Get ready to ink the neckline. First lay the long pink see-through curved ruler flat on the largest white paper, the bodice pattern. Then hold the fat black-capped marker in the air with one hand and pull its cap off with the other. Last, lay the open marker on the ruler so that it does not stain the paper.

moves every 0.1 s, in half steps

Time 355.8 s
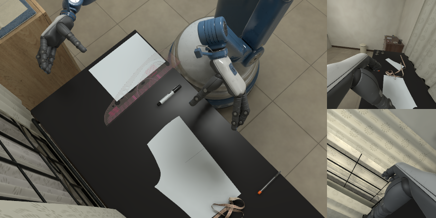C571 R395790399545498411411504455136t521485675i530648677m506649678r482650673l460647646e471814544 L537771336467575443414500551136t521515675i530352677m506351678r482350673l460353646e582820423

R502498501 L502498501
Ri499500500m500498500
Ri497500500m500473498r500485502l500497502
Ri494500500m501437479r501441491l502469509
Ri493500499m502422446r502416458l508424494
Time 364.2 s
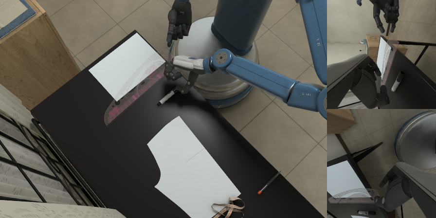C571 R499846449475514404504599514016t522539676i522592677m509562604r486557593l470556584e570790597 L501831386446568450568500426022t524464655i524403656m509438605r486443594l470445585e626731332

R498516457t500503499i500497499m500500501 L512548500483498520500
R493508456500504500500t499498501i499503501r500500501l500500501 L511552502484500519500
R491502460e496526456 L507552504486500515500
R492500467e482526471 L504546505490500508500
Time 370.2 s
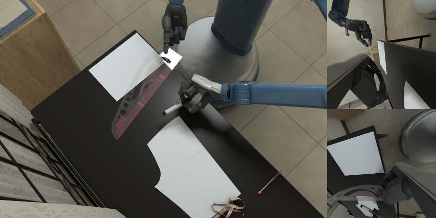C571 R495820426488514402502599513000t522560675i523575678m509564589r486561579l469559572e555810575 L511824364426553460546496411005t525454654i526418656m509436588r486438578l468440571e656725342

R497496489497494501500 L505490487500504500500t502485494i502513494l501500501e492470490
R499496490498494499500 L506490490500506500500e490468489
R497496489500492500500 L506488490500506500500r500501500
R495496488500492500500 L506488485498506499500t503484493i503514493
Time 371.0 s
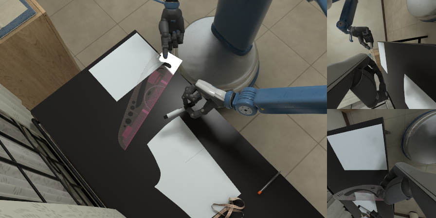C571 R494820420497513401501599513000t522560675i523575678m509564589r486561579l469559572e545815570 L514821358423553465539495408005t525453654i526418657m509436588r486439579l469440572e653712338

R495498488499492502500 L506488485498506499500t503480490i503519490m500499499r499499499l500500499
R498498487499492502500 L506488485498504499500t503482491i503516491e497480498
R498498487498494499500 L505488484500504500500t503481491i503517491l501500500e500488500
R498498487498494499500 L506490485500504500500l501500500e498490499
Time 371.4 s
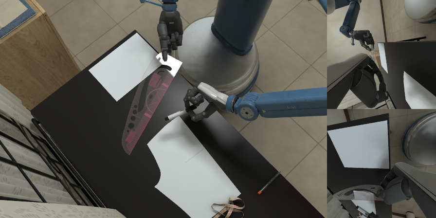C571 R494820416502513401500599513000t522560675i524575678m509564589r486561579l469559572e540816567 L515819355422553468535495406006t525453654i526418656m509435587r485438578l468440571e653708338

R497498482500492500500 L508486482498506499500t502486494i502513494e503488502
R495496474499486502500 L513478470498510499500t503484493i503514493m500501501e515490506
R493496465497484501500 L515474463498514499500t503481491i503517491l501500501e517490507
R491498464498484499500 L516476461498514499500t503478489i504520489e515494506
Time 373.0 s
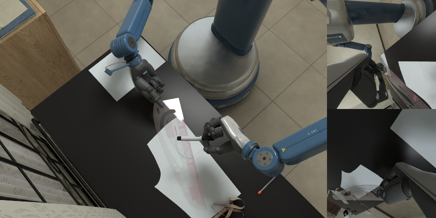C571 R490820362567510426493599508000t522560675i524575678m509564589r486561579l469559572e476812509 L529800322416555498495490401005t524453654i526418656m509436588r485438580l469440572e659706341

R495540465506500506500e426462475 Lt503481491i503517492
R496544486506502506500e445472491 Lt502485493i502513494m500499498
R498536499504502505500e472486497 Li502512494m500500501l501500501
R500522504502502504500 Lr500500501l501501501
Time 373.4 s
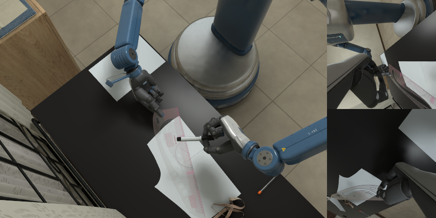C571 R488829355567516428489599512000t522560675i524575678m509564589r486561579l469559572e464806507 L529800322416554498495490401006t525453654i525417657m509435586r486438577l468439570e659706341

Ri511451469 L501496503
R501498503 Lm500501502r500501501l501501501
hold
hold
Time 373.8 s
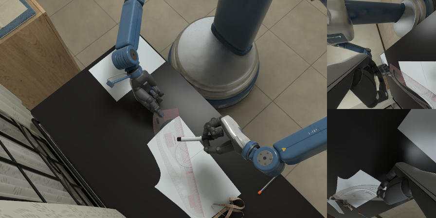C571 R489831355567517427488599513000t521560675i523575678m509564589r486561579l469559572e464806507 L529800322416554498495490401005t525453654i525417657m509436588r486439579l468440571e659706341

R501496503504500505500t506535483i508461479
R501494503510498511500t502512496i503486495
R502494501512498512500t500499500i500501500
R504496498512498512500
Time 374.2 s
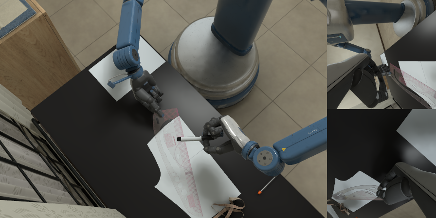C571 R489831355566525429483597518000t522558676i524576678m509564589r486561579l469559572e462804504 L529800322416554498495490401005t525453654i525417657m509436589r486439579l468441571e659706341

R505498499513496513500t500500499i499501499
R505496499513496513500i500500499
R505496499513498513500t500498500i499502500
R506496497512498512500t500492500i499507500m500498504r500498503l501498503
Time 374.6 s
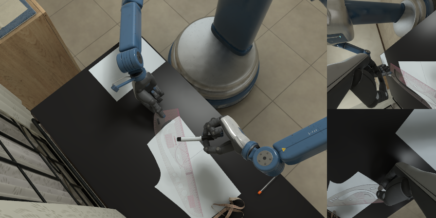C571 R490831354564538433474593527000t521557675i523578678m509564589r486561579l469559572e460801498 L529800322416554498495490401005t525453654i525417657m509436589r486439579l468441571e659706341

R506496497510498511500t500486501i498512500m500499506r500499505l500498505
R505498499509498508500t500486501i498517500m500497507r500497510l501496506
R504496498509498508500t500488501i498519499m500499508l501498507
R505496499508498510500t500490501i499518499m500501506r499500505l501500505
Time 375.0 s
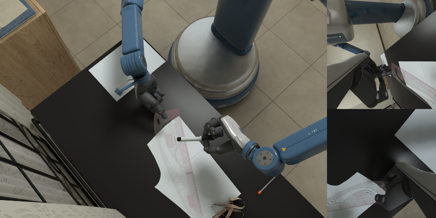C571 R490832354563546437467589533015t521542676i521596678m509561597r486558588l470555579e460798492 L529800322416554498495490401005t525453654i525417657m509436589r486439579l468441571e659706341

R506496497508498510500t500489500i500517498m500501506r500500503l500500505
R506496497508498510500t500488500i500515499r500500503
R508498498509498508500t500488500i501514499m499500504
R508498498509498508500t500488500i501513500r500499502l501500501
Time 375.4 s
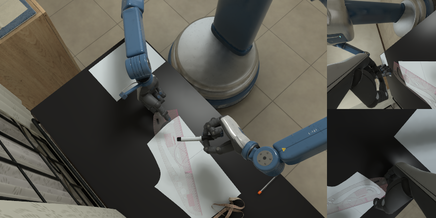C571 R492832353560554441461584537037t521530677i521615676m509562603r486558592l469555583e460796487 L529800322416554498495490401005t525453654i525417657m509436589r486439579l468441571e659706341

R508496495508498510500t500489500i501512500l501500501
R508496495508498510500t500489500i501511500m500500501r500499501
R508498498508498507500t500489500i500509500
R508496498508498507500t500489500i500502502e500482472
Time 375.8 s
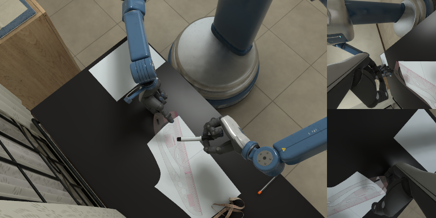C571 R493832352557561446455579542061t521514677i522632676m508562605r486557594l470555584e460793482 L529800322416554498495490401005t525453654i525417657m509436589r486439579l468441571e659706341

R508496498508498507500t500490500i499498502
R508496498505500508500t500494500i499496502
R506496497505500508500i499496501
R508498498508498507500
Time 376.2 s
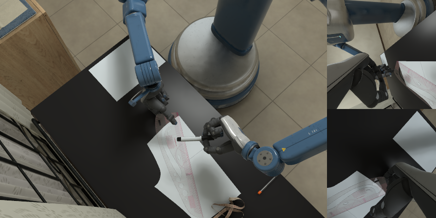C571 R494833351555566448452575545069t521505677i521630678m508562605r486557594l470555585e461790478 L529800322416554498495490401005t525453654i525417657m509436589r486439579l468441571e659706341

R509496496506498506500i500498500e500478472
R507498500504500505500e493476477
R501496505502500504500e485480486
R497498512e483486497
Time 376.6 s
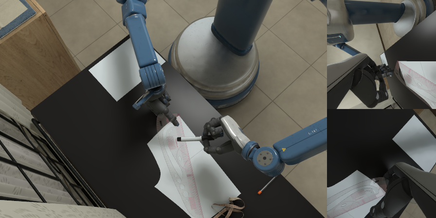C571 R496833351552570452448571548069t521505677i521628678m508562605r486557594l470555585e459786474 L529800322416554498495490401005t525453654i525417657m509436589r486439579l468441571e659706341

R497498517e486494504
R497496517
R497498521
R495498525i500501500
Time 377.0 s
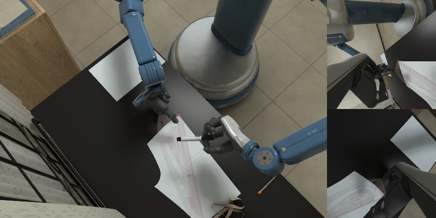C571 R495833353552571452448571548069t521505677i521628678m508562605r486557594l470555585e456787477 L529800322416554498495490401005t525453654i525417657m509436589r486439579l468441571e659706341

R495496527
R494498526i501500500
R496498519i500499500
Ri500499500
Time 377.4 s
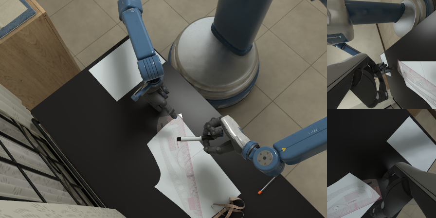C571 R494833359552571452448571548069t521505677i521628678m508562605r486557594l470555585e454788481 L529800322416554498495490401005t525453654i525417657m509436589r486439579l468441571e659706341

hold
hold
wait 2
R501496503
hold
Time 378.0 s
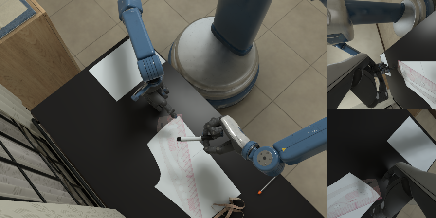C571 R494833359552571452448571548069t521505677i521628678m508562605r486557594l470555585e455788481 L529800322416554498495490401005t525453654i525417657m509436589r486439579l468441571e659706341

hold
hold
R495484509494492506500t500503500i500497500 L490498506496502502500t501486493
R488470516489482514500t500506500i500494500 L479500508495504504500
R480458523483474520500t500509500i500491500e483492506 L472502512494506503500e471508485
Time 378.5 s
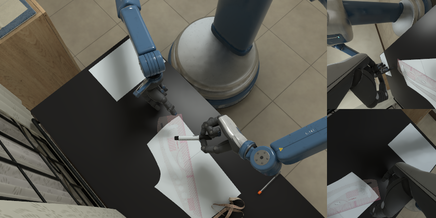C571 R492829360551572453439569539063t521509677i521624678m508562605r486557594l470555585e452787483 L526800322415553499493487401005t524453654i525417657m509436589r486439579l468441571e657706340

R475452527480470523500t500511500i500489500e448476530 L471504510494508503500
R474444531475464527500t500511500i500489500 L471504510492508505500
R468438535474460531500t500510500i500489500 L463502511491508507500
R470436536474460531500t500509500i500489500 L461504514491508507500
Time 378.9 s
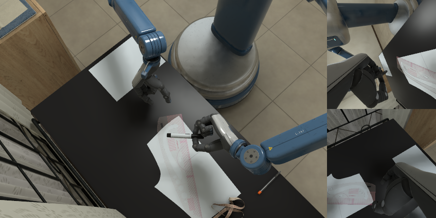C571 R486817367548574454419558508043t521522677i521610678m509562605r486557594l470555585e439782491 L519802324413550502488482402005t524453654i525417657m509436589r486439579l468441571e652707338

R471436534473460530500t500509500i500489500 L457504514490510508500t502487494
R472438532473460530500t500509500i500494500e439458557 L455504513490510508500
R471440529474460531500t500509500i500494500 L454506515489510507500
R472444520474458531500t500504500i500495500 L455506513489510507500t502485493i503513493l501500501
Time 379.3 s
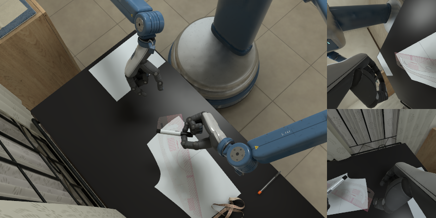C571 R480805373544577453410535473028t521532677i522602678m509562605r486557594l470555585e426773504 L509803327411545505481474405005t524454654i525417657m509436589r486439579l468441571e644708334

R473452510473458530500t500504500 L455504513489510507500t502482492i503516492
R475460495473460530500t501508498i501490498m500500499r500500499l500500499 L456504511491510507500t502483492
R480468483473460530500t500501500i500499500m500500501r500500501l500501500e470468536 L460504513491510507500t502485493i502513493
R482474468471460529500t500499500l500500501e475470522 L462504513491508507500t502486494i502513494
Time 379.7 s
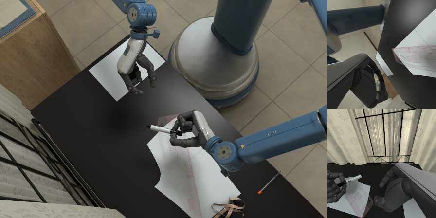C571 R475797370540578452419506442020t522537676i522596678m509562605r486557594l470556584e418766513 L500805329409541509476466409005t524453654i525417657m509436589r486439579l469441572e635709331

R482480457471460529500m500500501r500500501l500500501e483476513 L464504509491508507500t502487494i502512494
R485488447471460529500i499501500e488480500 L467502508492506505500
R486492441471462529500 L469502509492506505500
R485492442474464529500 L473502510494506503500
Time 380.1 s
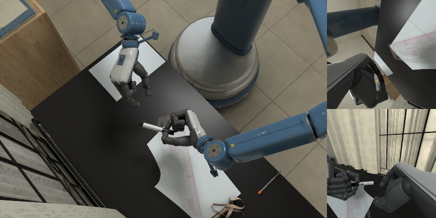C571 R472795358538577449442477422024t521535677i522598678m509562606r486557594l469555585e415760513 L492806331408538512472461412005t524454654i525417657m509436589r486439579l469441572e629711329

R487494448476468525500 L476500509495506504500e463498492
R488492453478472522500 L478500510495504504500e469500493
R492496463480476518500 L481500509495504504500
R493496468485480514500 L483500509496504502500
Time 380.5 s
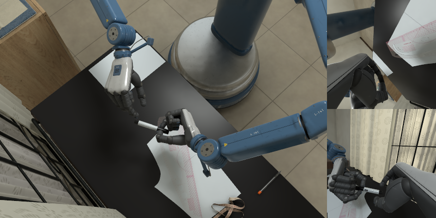C571 R470794349536576446462460417024t521535677i521598678m509562606r486557594l469555585e413756509 L488807332408536514471458414005t524454654i525417657m509436589r486439579l469441572e624711328

R494494475487486511500 L485496505496504502500
R496494486492492505500 L492498505
R499500497 L498498503
hold
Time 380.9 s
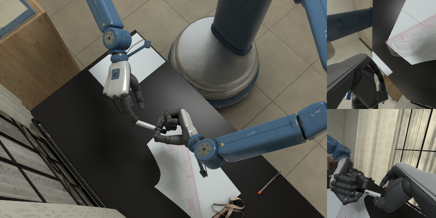C571 R469794345537575445471453417024t521535677i521598678m509562606r486557594l469555585e413754507 L486807332408535515470456416005t524454654i525417657m509436589r486439579l469441572e622711328

hold
R505506491t500502500i500498500
R512518479499500502500t500501500i500499500
R519528472500500504500t500512498i501488498m500500498r500500498l501500498
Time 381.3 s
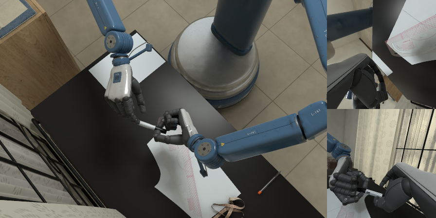C571 R471797342536575445471453417022t522536677i522597678m509562606r486557594l469555585e415756505 L486807332408535515470456415005t524454654i525417657m509436589r486439579l469441572e622711328

R519530472t500501500i500498500m500501500r500500499l501500500
R517530475501502503500t500503499i500496499
R516528481t501514497i501486496m500500497r500501498l500501498e523520472
R513520487t500499501i499501501m500500501r500500501l500500501e520516477
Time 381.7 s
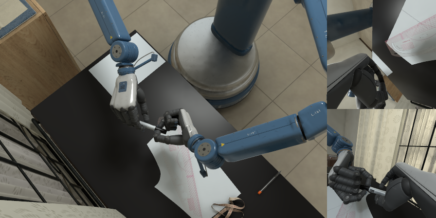C571 R474803336535576445471453416005t522547675i523585676m509562603r486557592l470556583e419760498 L486807332408535515470456415005t524454654i525417657m509436589r486439579l469441572e622711328

R508514491i499505501m500500501l500500501e516514484
R505508496t500490502e512510488
Rt500496500e505504491
Rt500499500
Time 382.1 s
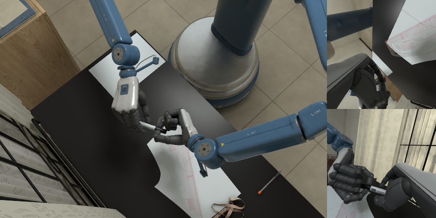C571 R475805335535576445471453417018t522538676i522594678m509562606r486557594l470556585e421762497 L486807332408535515470456415005t524454654i525417657m509436589r486439579l469441572e622711328

hold
hold
R502492508t500502500i500500501
R505488512t500506500i500497500
Ri500496500
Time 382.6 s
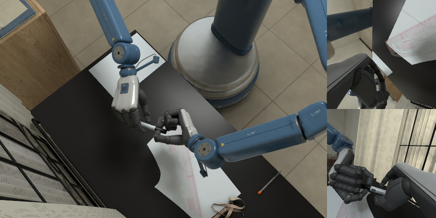C571 R475804336534576445471453417016t522540677i522594678m509562606r486557594l470556585e421762498 L486807332408535515470456415005t524454654i525417657m509436589r486439579l469441572e622711328

Rt500505500i500494500
R501498503t500504500
Rt499504500i500495500
Rt500504500i501494500
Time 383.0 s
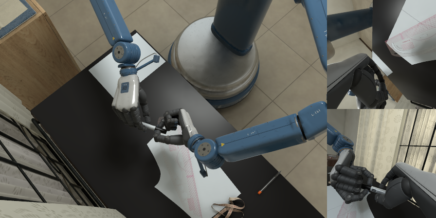C571 R476804336534576445471453417007t522546677i522588678m509562606r486557594l470556585e421762498 L486807332408535515470456415005t524454654i525417657m509436589r486439579l469441572e622711328

Rt500504500i501494500
Rt500505500i501494500
Rt500502499i500497499r500500499l500500499
Rt501506498i501494498m500500498r500500497l500500498
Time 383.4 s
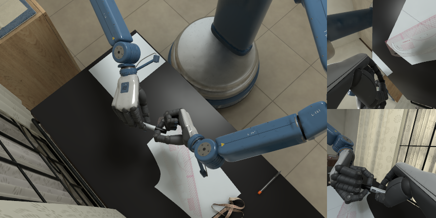C571 R476804336534576445471453417003t521548677i522584679m509562606r486557594l470556585e421762498 L486807332408535515470456415005t524454654i525417657m509436589r486439579l469441572e622711328

Rt501509497i501490496m500499495r500500496l501500496
Rt501515496i502485495r500500496l501501496
Rt503530488i505471487m500500495r500500496l501501496 Lt503486494i503513494
Rt506546478i509456477m500500495r500500496l501501496
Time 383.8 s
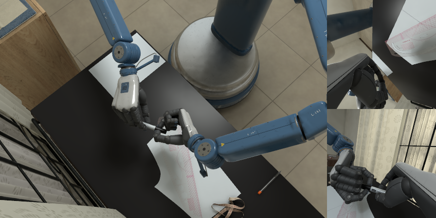C571 R476804336534576445471453417001t521550676i522583678m509562601r486557589l470556580e421762498 L486807332408535515470456415005t524454654i526417657m509436589r486439579l469441572e622711328

Rt506549475i510452473r500500496
Rt506549475i510451473m500500496r500501496l500501497
Rm500500496r499501496l500501497 L502498501
Ri510450472m500500496r499501496l500501497 L503498502t503482492i502516492
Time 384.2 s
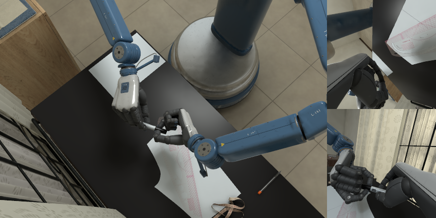C571 R476804336534576445471453417000t522552676i523583678m509562595r486557584l470558576e421762498 L486807332408535515470456415005t525454654i527417657m509436589r486439579l469441572e622711328

Rm500500496r499501497l500501497 L506498501t503479490i503519489
Rm500500496r500502497 L510498499t503476488i503522487
Rm500501497l500501498 L515498497t503474486i501525484
L520498498t506473485i498524484
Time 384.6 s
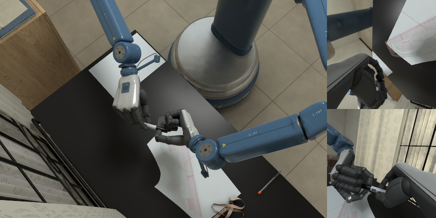C571 R477804336535576445471453417000t522552676i523583678m509563591r486559580l469559573e421763498 L487807332407535515470456415002t521451653i529420657m509436589r486439579l469441572e623711328

Rm500501498r499502499 L522498499t509471484i503526482
L525498496t509468482i505529481
L528496496t506471484i505525485
L529494494t501476487i505523485
